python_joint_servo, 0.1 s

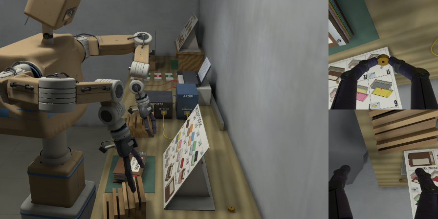R joints 106 43 -110 120 -71 -14 74, 421 -273 201, 34 1 -94, -2 100 0, 126, tips 0 -72 146, 0 72 147. L joints 95 32 -115 121 -67 -27 79, 381 227 119, 32 0 -95, 12 99 4, 18, tips 0 17 145, 0 -17 146. Torso joints 551. Base. Camera 655 -1295 859, -14 92 -37, 99 16 2
right.servo_j([1.852, 0.744, -1.914, 2.091, -1.243, -0.250, 1.299])
right.gripper.move(0.126)
right.move_thumb(0.000, -0.072, 0.146)
right.move_index(0.000, 0.072, 0.147)
left.servo_j([1.653, 0.559, -2.009, 2.104, -1.165, -0.471, 1.374])
left.gripper.move(0.018)
left.move_thumb(0.000, 0.017, 0.145)
left.move_index(0.000, -0.017, 0.146)
torso.move(0.551)
base.move(0.000, 0.000, 0.000)

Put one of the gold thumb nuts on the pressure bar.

right.servo_j([1.853, 0.745, -1.914, 2.091, -1.243, -0.249, 1.299])
right.move_index(0.000, 0.071, 0.147)
left.servo_j([1.628, 0.432, -1.979, 2.121, -1.163, -0.494, 1.368])
left.gripper.move(0.003)
left.move_thumb(0.000, 0.007, 0.141)
left.move_index(0.000, -0.001, 0.140)
